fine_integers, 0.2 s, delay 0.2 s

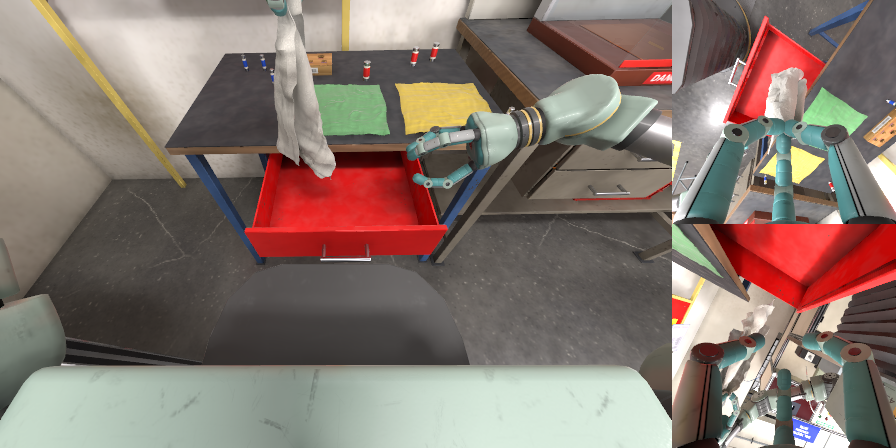R 440 -164 899, 3 92 -39, -100 3 0, 50, tips 0 -33 146, 28 16 146, -29 17 146. L 479 47 1112, 10 2 -99, 49 87 7, 1, tips 0 8 144, 8 -2 143, -8 -5 144. Base. Head 0 55. Camera 97 -19 1189, 57 1 -82, 0 -100 -2
43953,-16423,89922,-14699,15208,9762,4995,0,-3309,14628,2836,1609,14641,-2856,1700,14622,47877,4741,111218,7799,29470,666,135,0,819,14405,792,-202,14310,-829,-498,14438,0,0,0,-16,9609

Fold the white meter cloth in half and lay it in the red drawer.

44006,-15594,90114,-14221,15222,9718,5048,0,-3318,14626,2841,1623,14635,-2860,1713,14616,48281,4812,111152,3332,30546,473,0,0,-191,13835,-508,365,13500,570,372,13450,1,0,-3,-13,9608
